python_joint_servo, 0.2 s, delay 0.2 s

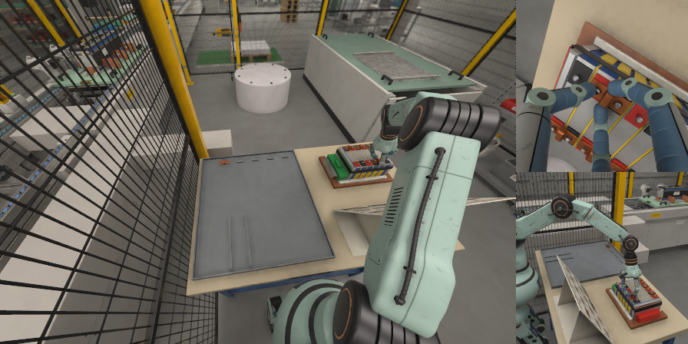R joints 35 48 69 -18 50 -112, 513 -438 127, -1 -32 -95, 3 95 -33, 20, tips 0 -17 145, 16 7 146, -18 9 146. Torso joints 319. Base. Camera 44 199 705, 63 -9 -77, -14 -99 0
arm.servo_j([0.603, 0.841, 1.205, -0.311, 0.881, -1.954])
arm.gripper.move(0.020)
arm.move_thumb(0.000, -0.017, 0.145)
arm.move_index(0.016, 0.007, 0.146)
arm.move_middle(-0.018, 0.009, 0.146)
torso.move(0.319)
base.move(0.000, 0.000, 0.000)

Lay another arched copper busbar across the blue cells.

arm.gripper.move(0.043)
arm.move_thumb(0.000, -0.028, 0.147)
arm.move_index(0.026, 0.016, 0.146)
arm.move_middle(-0.025, 0.015, 0.147)
